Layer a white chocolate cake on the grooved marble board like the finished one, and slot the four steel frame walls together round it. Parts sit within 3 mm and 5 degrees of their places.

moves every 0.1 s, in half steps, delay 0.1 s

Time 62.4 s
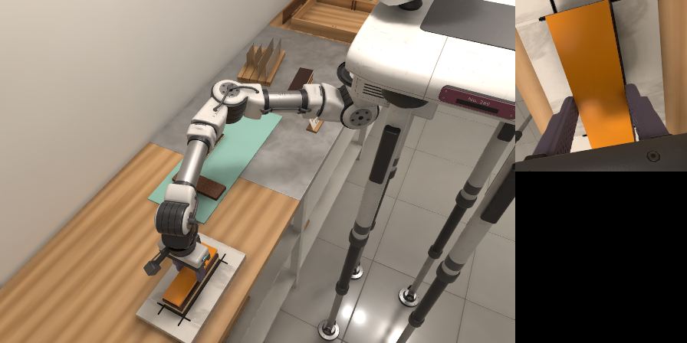C548 R451727372500600501412500547050e475661458

R500510500
R500508500
R500504500
hold
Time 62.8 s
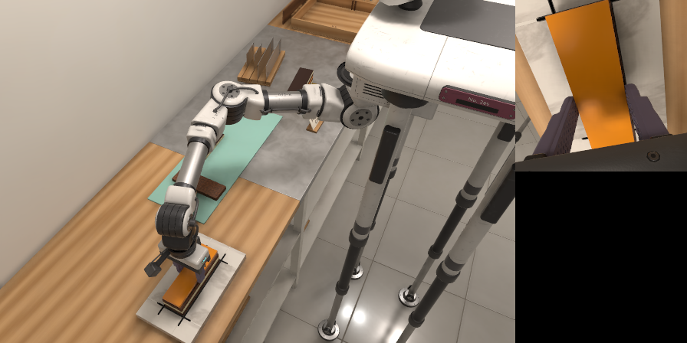C548 R451729372500600501412500547050e475662458

hold
hold
hold
R500500500500500500514
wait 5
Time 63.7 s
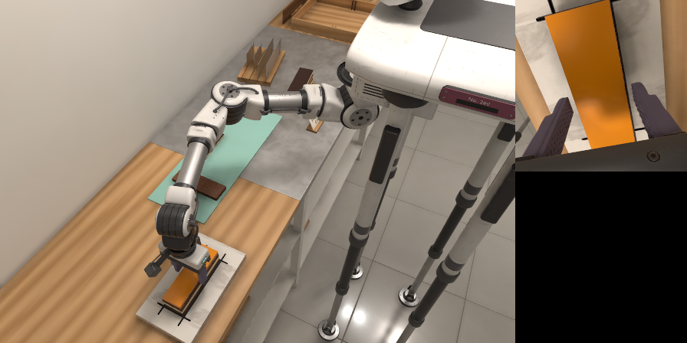C548 R451729372500600501412500547064e475662458

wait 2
R500484500
R499466506500496500500
R498452535500482500500
R495452567500466500500
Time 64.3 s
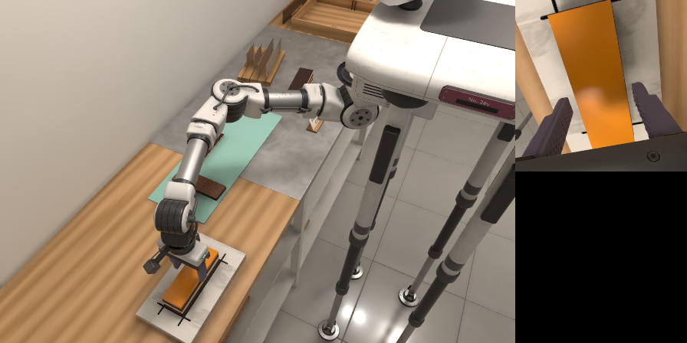C548 R451723374500600501409500542064e475659460

R489466596500452500500
R488484611500444500500
R489496618500440500500
R491500619500440500500
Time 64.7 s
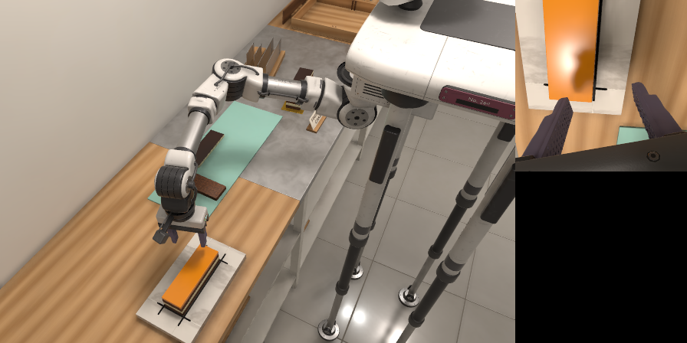C548 R449719395500600500400500507064e475656481

R489500618500440500500
R489500618501440498500
R489500618501440498500
R489502618500438500500
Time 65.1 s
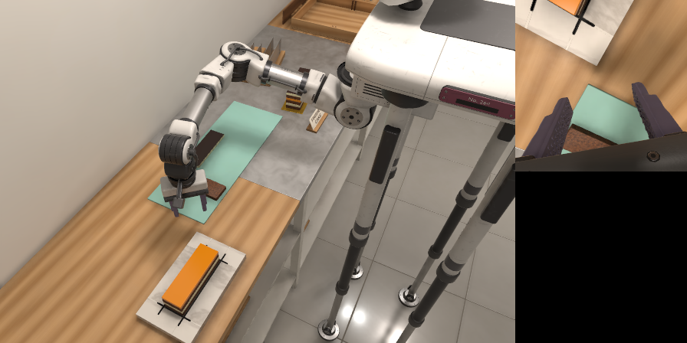C548 R446719422500600500408500460064e480658503

R489502618500438500500
R490502616502440501500
R491506610503444499500
R491514601501448498500
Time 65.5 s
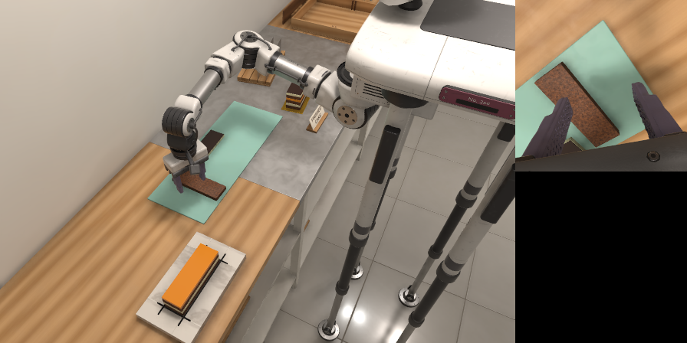C548 R445719445500600500432500427064e488661522

R491528583500456500500
R494540564500466500500
R497550541500478500500
R498556526500486500500
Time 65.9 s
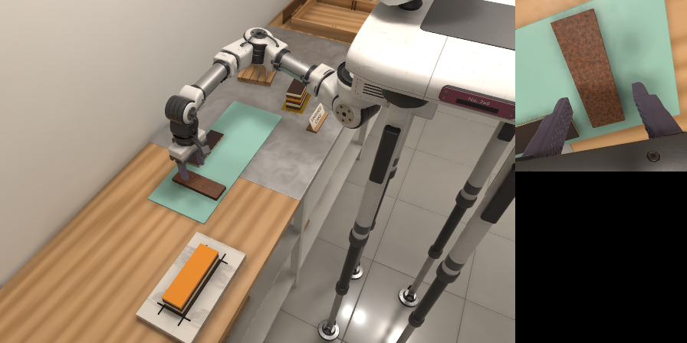C548 R444726457500600499448500414064e495666531

R498554513
R499542506
R500524500
hold
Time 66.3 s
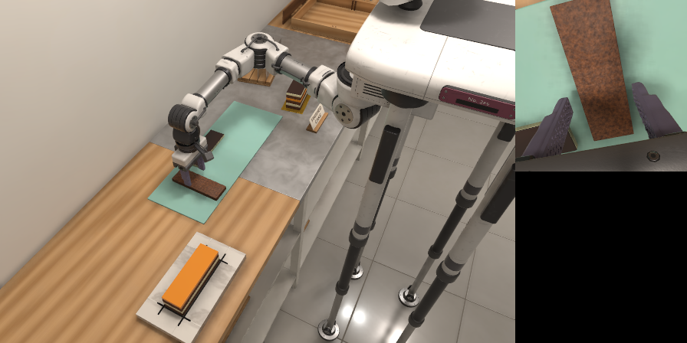C548 R444735458500600499451500413064e495670533

hold
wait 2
R500502500
R501506498
R503510499
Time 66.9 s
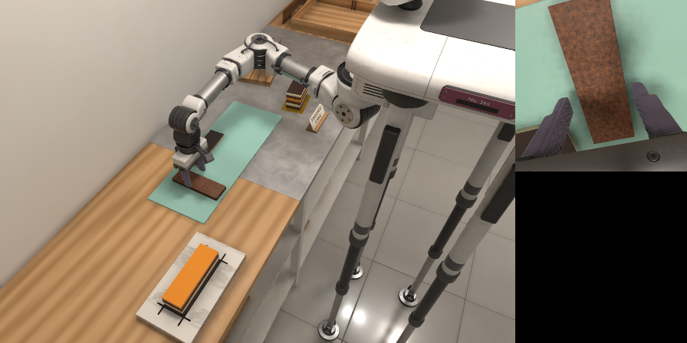C548 R444736458500600500451500413064e495671532

R503510499
R503510499
R504510497
R504510497
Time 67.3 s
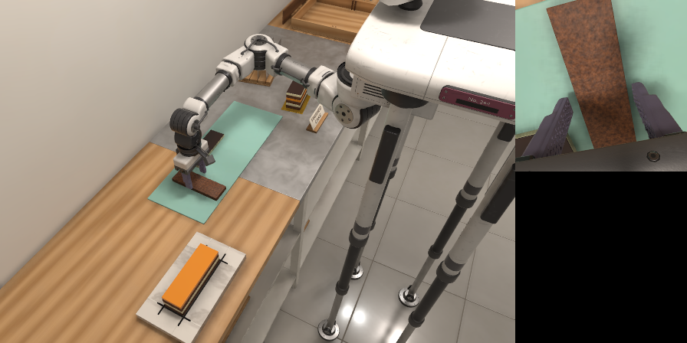C548 R445738458500600500451500413064e495672533

R501510498
R501512498
R503512499503500499500
R503510499
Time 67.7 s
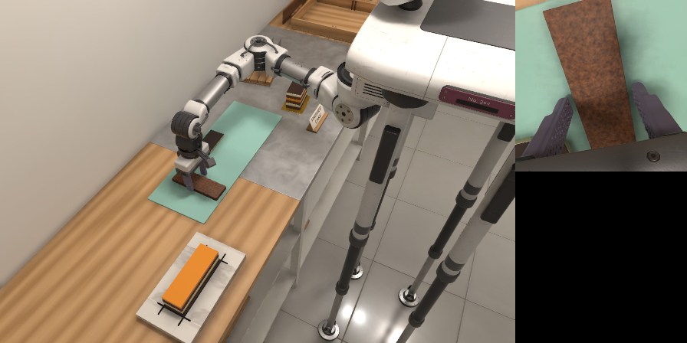C548 R445740458500600501451501413064e494672532

R503510499
R504510497500500500497
R504510497500500500496
R501508498
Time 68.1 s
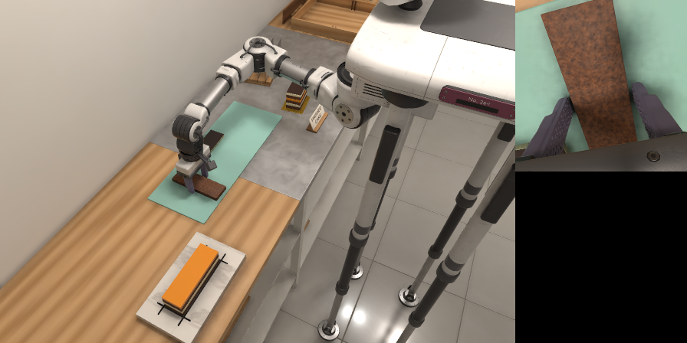C548 R446742457500600501451501413064e494673532

hold
R500502500500500500497
hold
R500500500500500500497
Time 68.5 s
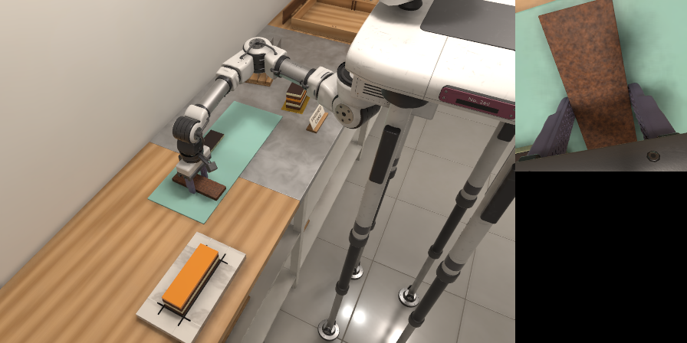C548 R446743457500600501451501413056e494674532

hold
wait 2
R500500500500500500497
R500500500500500500496
hold
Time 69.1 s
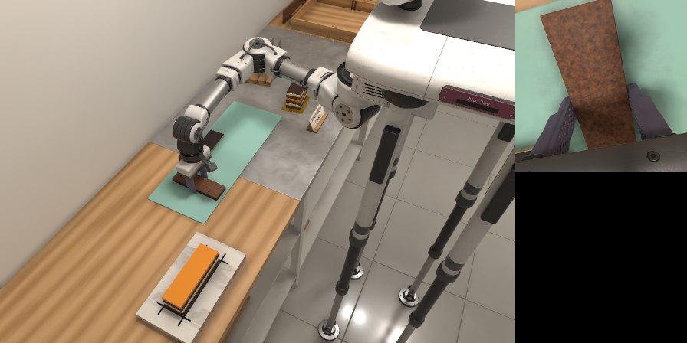C548 R446743457500600501451501413053e494674532

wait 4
R500500500500500500497
R500500500500500500496
R500500500500500500509
hold
R500500500500500500497
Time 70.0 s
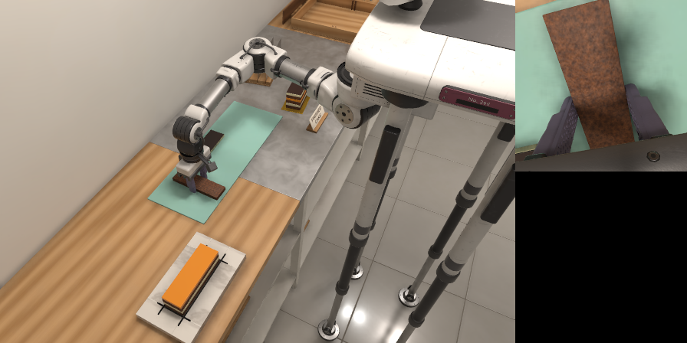C548 R446743457500600501451501413049e494674532

hold
hold
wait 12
R500496500
R500492500
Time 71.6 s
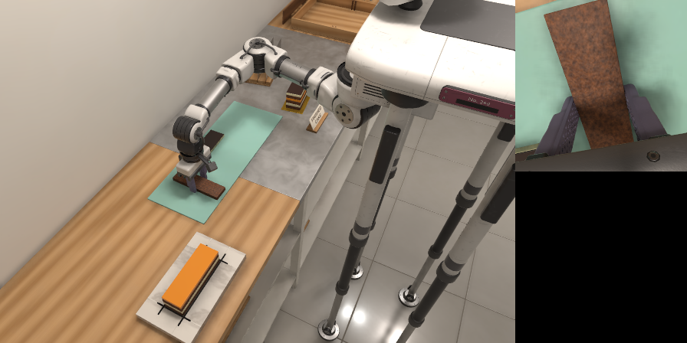C548 R446743457500600501451501413048e494673532

R500478500
R501462498
R501434494500502500500
R502414483500508500500
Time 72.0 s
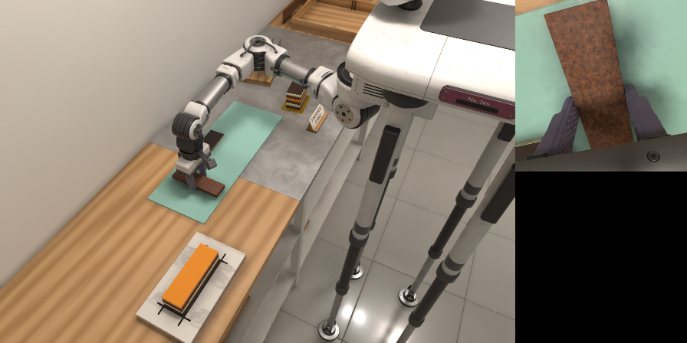C548 R446735457500600501450501413048e494670532

R505406451500526500500
R506418418500542500500
R506448395500552500500
R507476389500558500500e452486419
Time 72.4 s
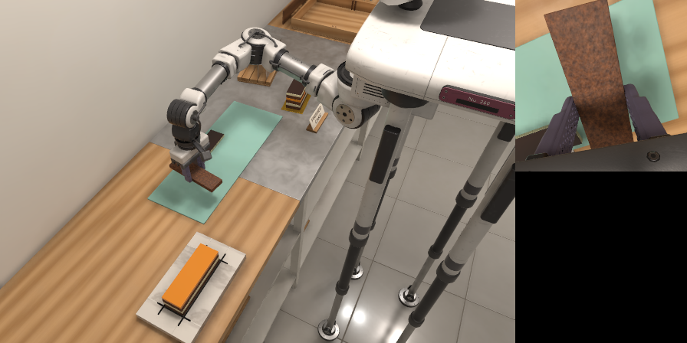C548 R446720445500600501434501425048e488660522

R508492387500560500500e453494413
R507496385500560500500e459488409
R507498385499560502500e463486405
R509498386499560502500
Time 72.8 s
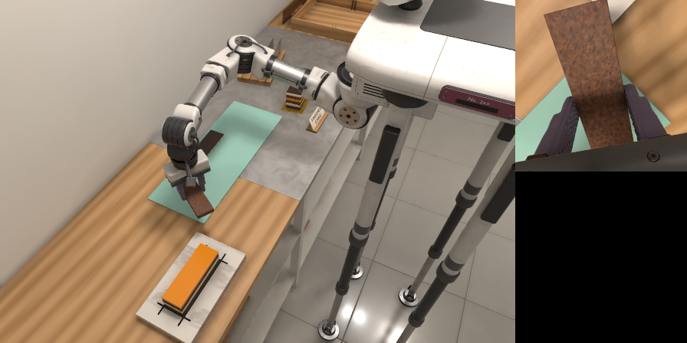C548 R448718419500600501407501463048e480658503

R509498386500560500500
R507496385500560500500
R507496385499560502500
R508496387499558502500
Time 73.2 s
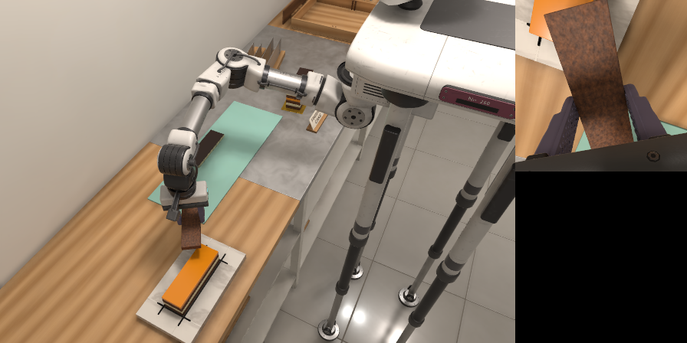C548 R449717396500600501400500505048e475656482

R506502395499554502500
R506508404500550500500
R506518422498542499500
R504526439497532501500
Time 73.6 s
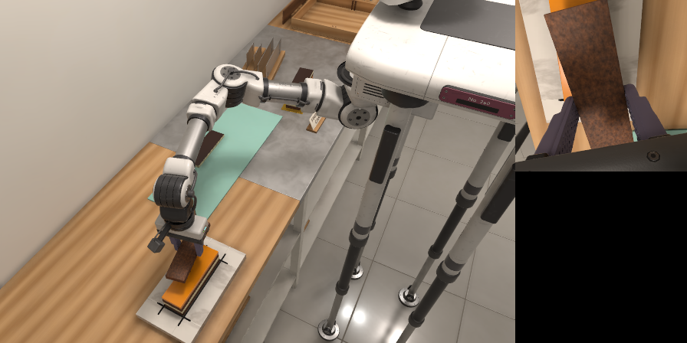C548 R450718378501600502407500536048e475657462

R502532465499518502500
R501532485499508502500
R499522497
hold
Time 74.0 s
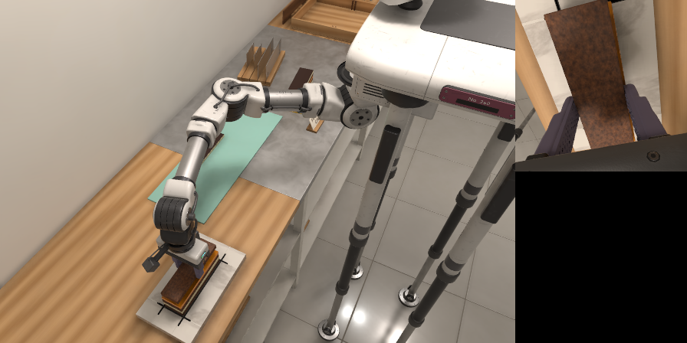C548 R451725372500600501412500547048e475660458

hold
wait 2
R500504500
R500508500
R500510500
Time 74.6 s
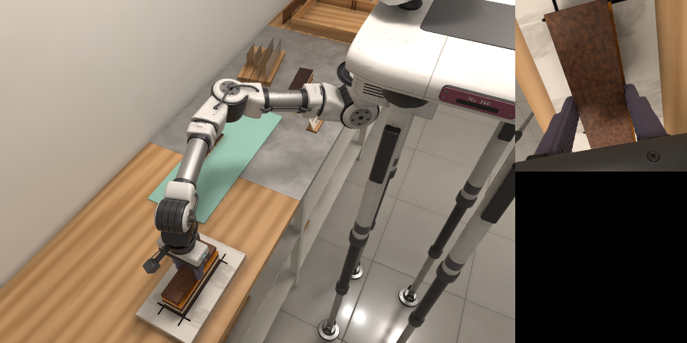C548 R451726372500600501412499547048e475661458

R500508500
hold
hold
hold
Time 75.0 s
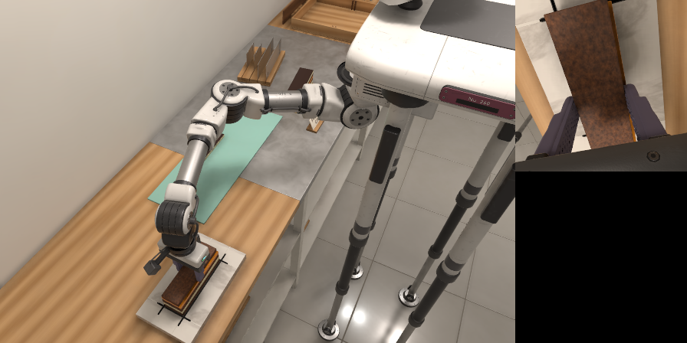C548 R451727372500600501412499547048e475661458

hold
hold
R500500500500500500516
hold
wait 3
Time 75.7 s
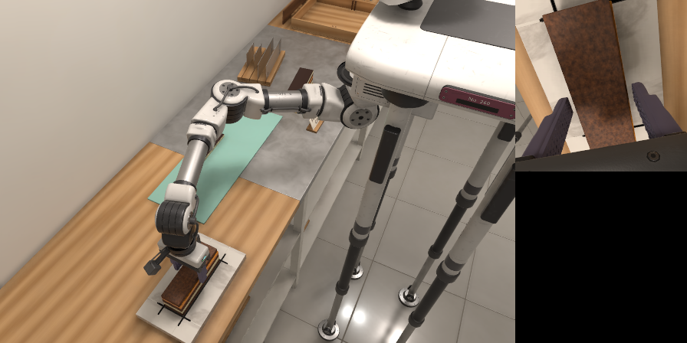C548 R451727372500600501412499547064e475661458

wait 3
R500482500
R501466507
R500452536
R498454571
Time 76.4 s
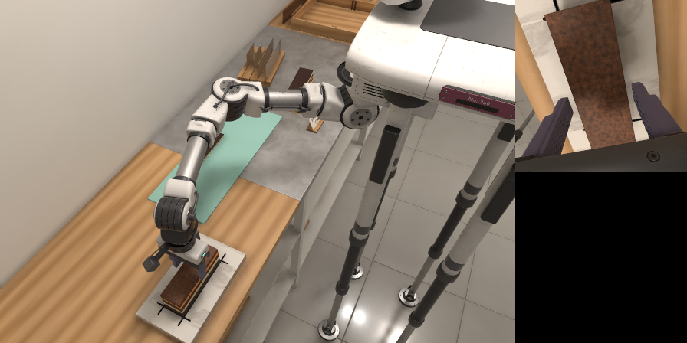C548 R451720376499600500412499547064e475658461

R495468607
R496486631501498498500
R496498639
R495502641
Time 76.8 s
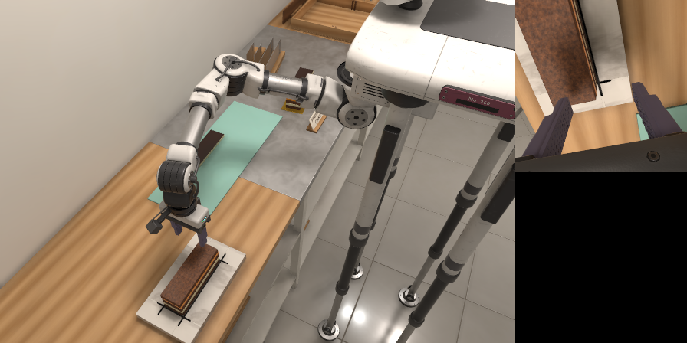C548 R450717402500600500411500546064e476654484

R495504641
R494504643
R495504641
R495502641500498500500
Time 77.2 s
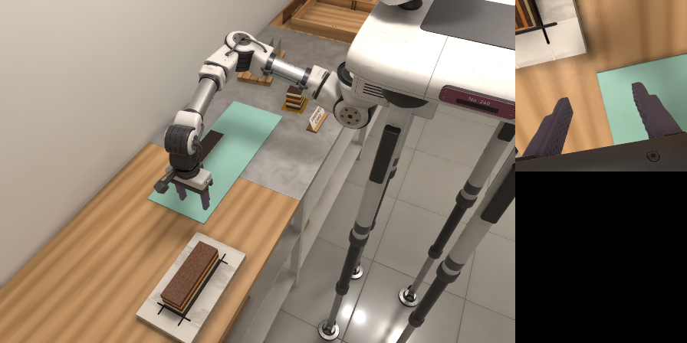C548 R449718431500600500411500546064e484653510

R495502641
R495504641
R496504639
R496502639501498498500
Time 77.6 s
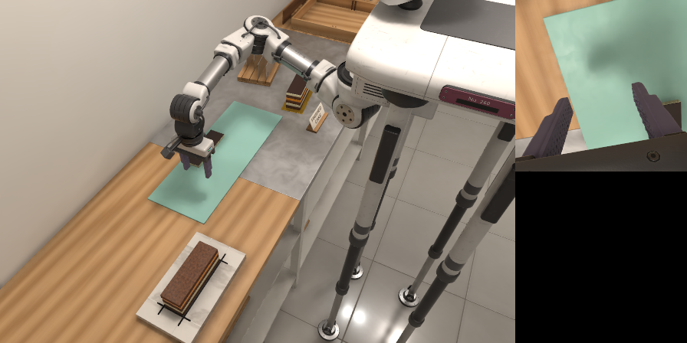C548 R449718456500600500411500545064e498654531

R495500641
R494504639
R494510630
R497520615
